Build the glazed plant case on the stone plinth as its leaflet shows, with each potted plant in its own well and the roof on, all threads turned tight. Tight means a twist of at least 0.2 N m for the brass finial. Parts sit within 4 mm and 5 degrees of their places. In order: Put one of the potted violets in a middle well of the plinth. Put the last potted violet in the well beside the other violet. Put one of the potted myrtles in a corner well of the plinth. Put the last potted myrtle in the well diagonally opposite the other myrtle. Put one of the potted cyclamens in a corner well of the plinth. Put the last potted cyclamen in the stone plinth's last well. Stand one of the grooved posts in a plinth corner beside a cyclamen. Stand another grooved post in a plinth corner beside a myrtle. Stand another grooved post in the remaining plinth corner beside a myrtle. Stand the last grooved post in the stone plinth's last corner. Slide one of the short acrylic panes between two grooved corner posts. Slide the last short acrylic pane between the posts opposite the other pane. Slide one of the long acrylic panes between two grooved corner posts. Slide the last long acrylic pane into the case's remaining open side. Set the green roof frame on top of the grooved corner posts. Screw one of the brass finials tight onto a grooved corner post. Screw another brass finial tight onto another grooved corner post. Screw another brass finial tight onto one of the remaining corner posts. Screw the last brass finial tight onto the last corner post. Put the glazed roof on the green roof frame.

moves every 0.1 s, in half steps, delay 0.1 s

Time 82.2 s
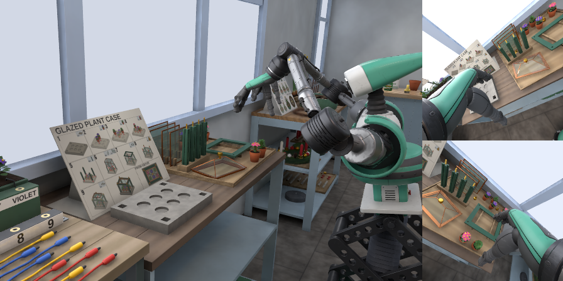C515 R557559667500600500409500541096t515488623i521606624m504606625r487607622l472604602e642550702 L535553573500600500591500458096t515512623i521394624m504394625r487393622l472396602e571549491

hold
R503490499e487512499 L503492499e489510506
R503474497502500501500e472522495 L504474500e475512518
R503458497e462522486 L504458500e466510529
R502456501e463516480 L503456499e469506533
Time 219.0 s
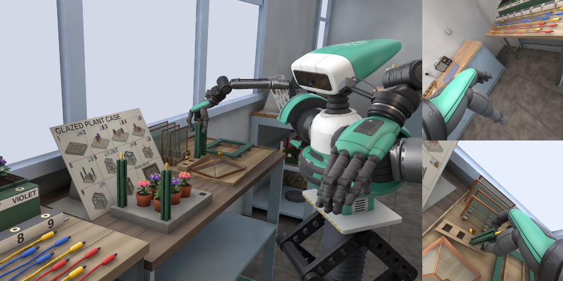C515 R484591648500600500409501542036t515521625i523572626m506572626r490540566l478539560e591541656 L555555402500600500581500559096t515512623i521394624m504394625r487393622l472396602e651543427

Rt500504500i500496500m500496500
Rt500506500i500494500m500494500
Rt500506500i500493500m500494500
Rt500505500i500493500m500494500
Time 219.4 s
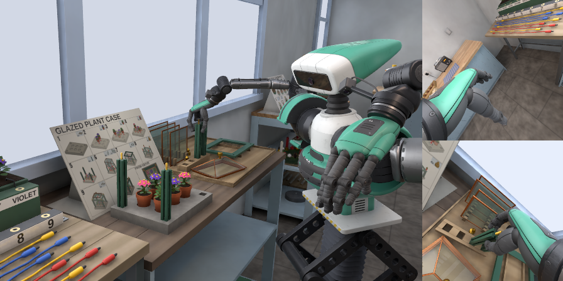C515 R484591648500600500409501542027t515525625i523567626m506568626r490540566l478539560e591541656 L555555402500600500581500559096t515512623i521394624m504394625r487393622l472396602e651543427

Rt500505500i500493500m500494500
Rt500505500i500493500m500494500
Rt500500499i500498499
Rt501508498i500496498m500497498l501500499
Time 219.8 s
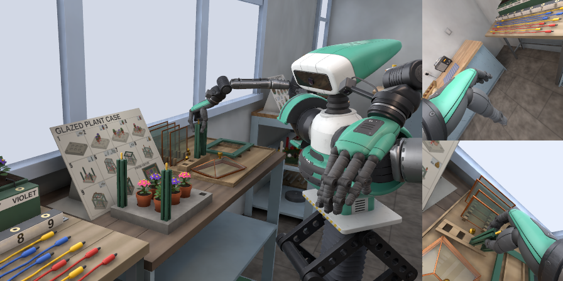C515 R484591648500600500409501542019t515528625i524561627m507562626r490540566l478539560e591541656 L556555402500600500581500559096t515512623i521394624m504394625r487393622l472396602e651543427

Rt502515496i499494498m499495497r500500497l501500498
Rt502520494i499492497m499493496l501500497
Rt502518495r500500497
Ri498491497m500492497r500500497l500500498
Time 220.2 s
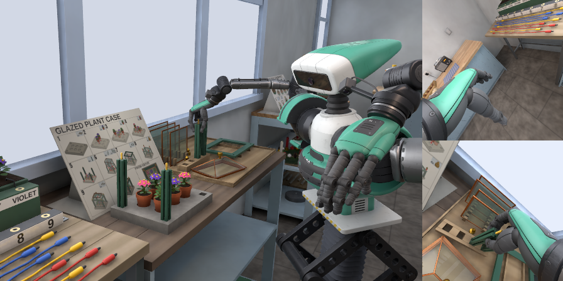C515 R484591648500600500409501542017t515529624i524561626m506561625r490540563l479540557e591541656 L555555402500600500581500559096t515512623i521394624m504394625r487393622l472396602e651543427

Rr500500497l500500498
Rr500500497l500500498
Rr500500497l501501498
hold
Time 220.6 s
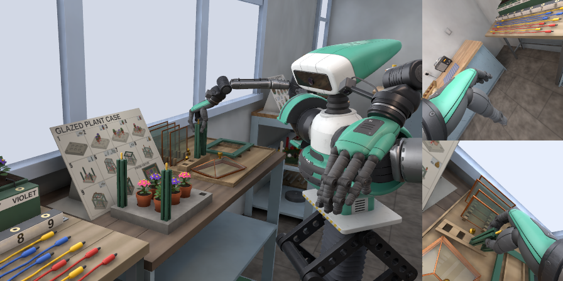C515 R484591648500600500409501542017t515529625i524561626m506561626r490540560l479540554e591541656 L555555402500600500581500559096t515512623i521394624m504394625r487393622l472396602e651543427

R500488500r500501498l500501498
R500470500
R500446500
R500424500r500501499l500501498
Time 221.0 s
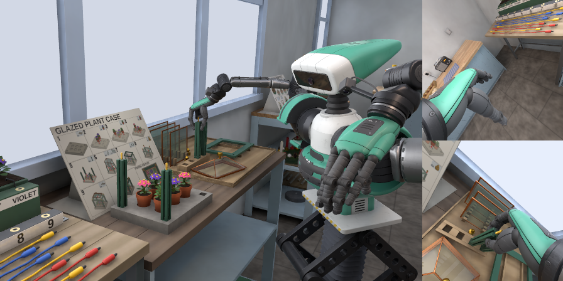C515 R484587648500600500409501542017t515529625i523561626m506561626r490541558l479541552e591541656 L555555402500600500581500559096t515512623i521394624m504394625r487393622l472396602e651543427

R499420493500498500500
R496434483500492500500
R489458469500482500500t501517495r499501499
R484484454500474500500
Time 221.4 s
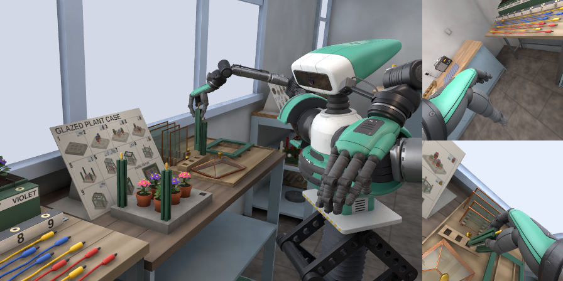C515 R484573646500600500408500539017t515529625i523561626m506561626r490542557l478542551e589541656 L556555402500600500581500559096t515512623i521394624m504394625r487393622l472396602e651543427

R479502441500466500500
R478512432500462500500
R476514432500462500500
R477516430500460500500
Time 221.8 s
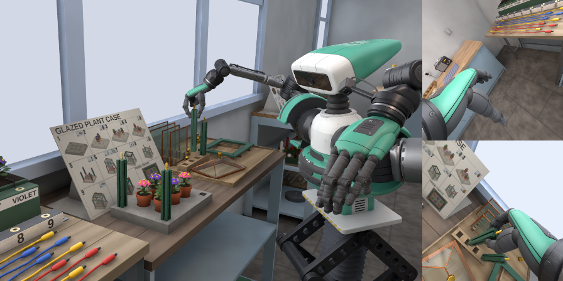C515 R480574634500600500401500516017t515529624i523561626m506561626r490542556l478542551e583544658 L555555402500600500581500559096t515512623i521394624m504394625r487393622l472396602e651543427

R477514430498460499500
R477510430498460499500
R476508432500462500500
R477508430500462500500
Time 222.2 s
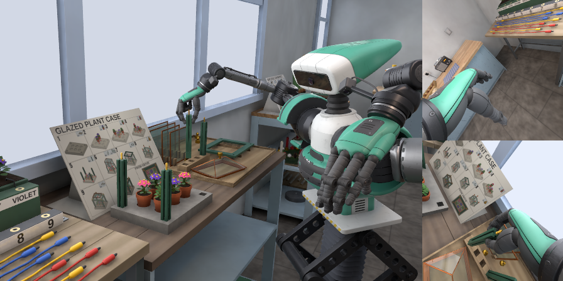C515 R475576620501600500401501489017t515529624i523561626m506561626r490542556l478542551e574550659 L555555402500600500581500559096t515512623i521394624m504394625r487393622l472396602e651543427

R477508430500460500500
R475508429497460501500
R476508432497460501500
R477508430500462500500
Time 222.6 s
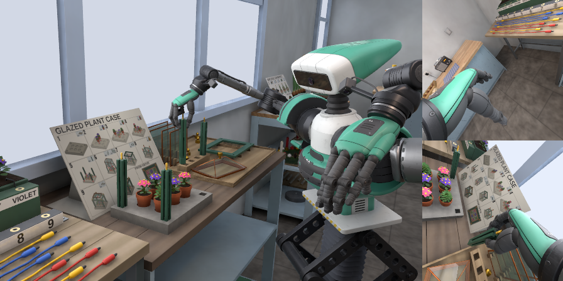C515 R470578606501600500407500462017t515529624i523561626m506561626r490542556l478542551e562558657 L555555402500600500581500559096t515512623i521394624m504394625r487393622l472396602e651543427

R477506430500460500500e426544469
R475506429500460500500e428540464
R477506430500460500500e434532462
R477508430500462500500
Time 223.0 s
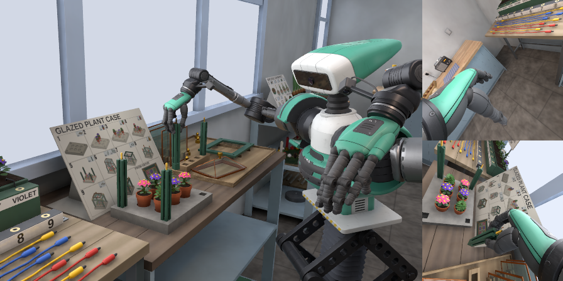C515 R465579592501600500421501438017t515529624i523561626m506561626r490542556l478542551e547567652 L555555402499600500581501559096t515512623i521394624m504394625r487393622l472396602e652543427

R477508430499462502500
R477508430497462501500
R479506435498464499500
R483506443500468500500
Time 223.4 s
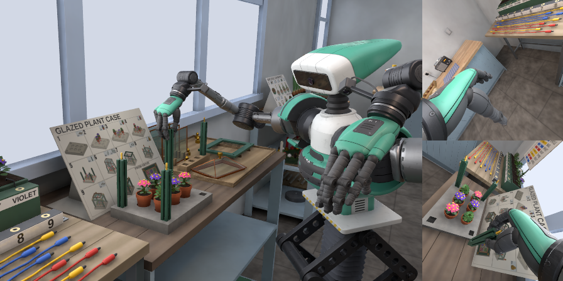C515 R461581578501600499441500420017t515529624i523561626m506561626r490542556l478542551e534573643 L555555402500600500581500559096t515512623i521394624m504394625r487393622l472396602e651543427

R485506457500474500500
R490508472499484502500
R495506487500492500500
R500504496
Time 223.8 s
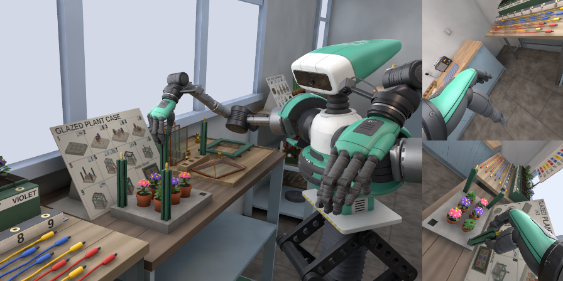C515 R458583570501600500454500411017t515529624i523561626m506561626r490542556l478542551e527575635 L555555402500600500581500559096t515512623i521394624m504394625r487393622l472396602e651543427

hold
hold
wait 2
R502502501
R502506501499502502500
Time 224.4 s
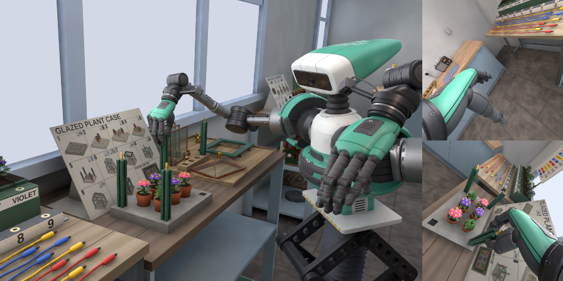C515 R458583570501600500454500411017t515529624i523561626m506561626r490542556l478542551e526575634 L555555402500600500581500559096t515512623i521394624m504394625r487393622l472396602e651543427

R502510501497504501500
R502510501497504501500
R502512501
R500512500
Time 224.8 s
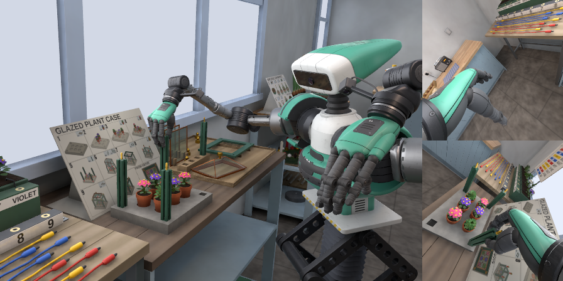C515 R459585570500600498453499412017t514529624i523561626m506561626r490542556l478542551e528576635 L555555402500600500581500559096t515512623i521394624m504394625r487393622l472396602e651543427

R500500500t503517495r500501500
hold
hold
hold
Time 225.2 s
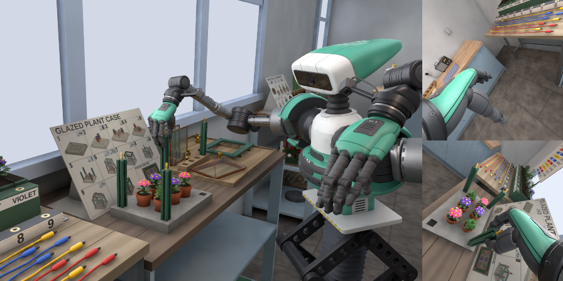C515 R459585570500600499453499412017t515529624i523561626m506561626r490543556l478542551e528576636 L555555402500600500581500559096t515512623i521394624m504394625r487393622l472396602e652543427

hold
hold
R500498500
R498496499
R498492499
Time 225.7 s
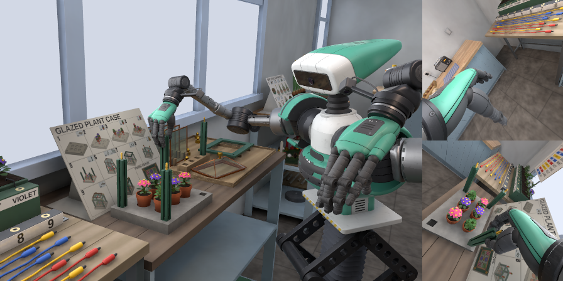C515 R459585570500600499453499412017t515529624i523561626m507561626r490543556l478542551e528576636 L556555402500600500581500559096t515512623i521394624m504394625r487393622l472396602e651543427

R500492500
hold
hold
hold
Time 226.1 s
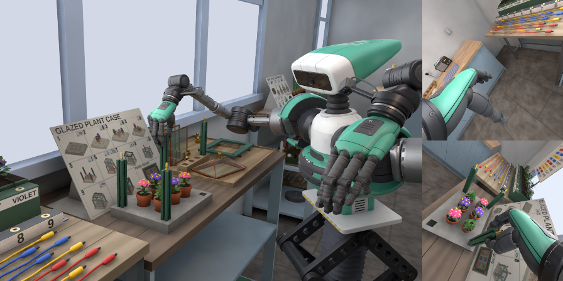C515 R458584570500600499453499412017t515529625i523561626m507561626r490543556l478542551e527576635 L555555402500600500581500559096t515512623i521394624m504394625r487393622l472396602e651543427

hold
R500502500
R500506500
R498510499
R498512499
R500512500
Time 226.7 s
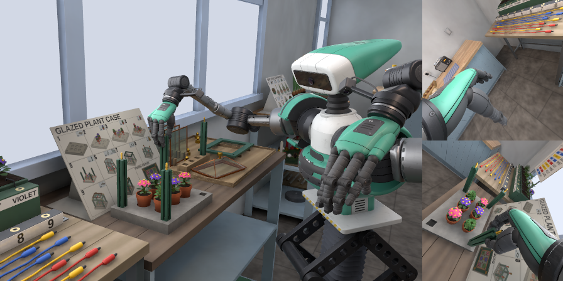C515 R458585570500600498453499412017t515529624i523561626m507561625r490543556l478542551e528576635 L555555402500600500581500559096t515512623i521394624m504394625r487393622l472396602e651543427

R500498500
R499498502
hold
hold
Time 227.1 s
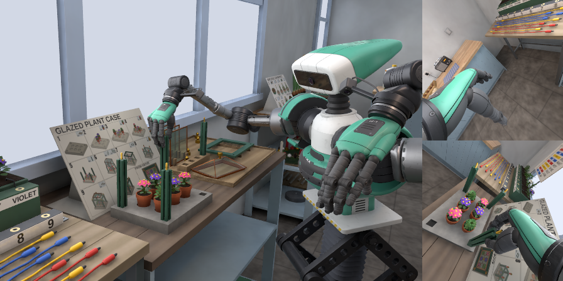C515 R458585570500600499453499412017t515529624i523561626m507561626r490543556l478542551e528576635 L556555402500600500581500559096t515512623i521394624m504394625r487393622l472396602e652543427

hold
hold
R499494502
R499488502
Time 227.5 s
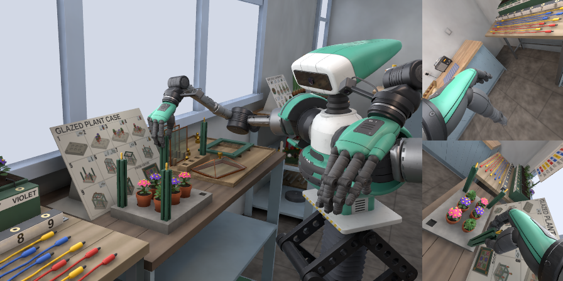C515 R458585570500600499453499412017t515529624i523561626m507561626r490543556l478542551e528576635 L556555402500600500581500559096t515512623i521394624m504394625r487393622l472396602e651543427

R500488500
hold
hold
hold
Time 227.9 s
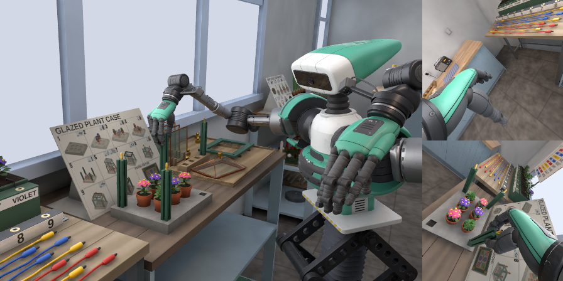C515 R458583570500600499453499412017t515529624i523561626m507561626r490543556l478542551e527576635 L555555402500600500581500559096t515512623i521394624m504394625r487393622l472396602e651543427

hold
R500502500
R499506497
R499510497
R499512497t501517495
R500512500
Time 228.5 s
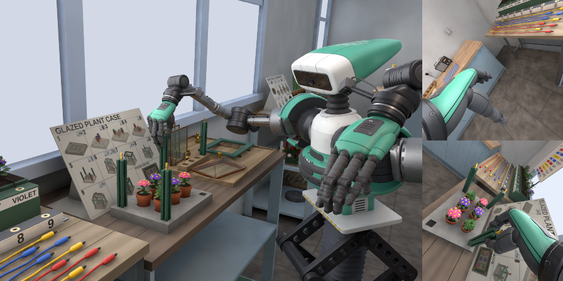C515 R458585569500600498453499412017t515529624i523561626m507561626r490543556l478542551e527576635 L555555402500600500581500559096t515512623i521394624m504394625r487393622l472396602e651543427

R500512500
R500510500
R500512500
R502512501
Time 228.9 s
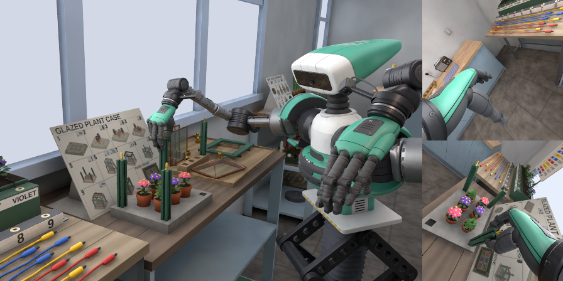C515 R458587569500600498453499412017t515529624i523561626m507561626r490543556l478542551e528577635 L555555402500600500581500559096t515512623i521394624m504394625r487393622l472396602e651543427

R502512501
R500510500
R499512502
R500512500
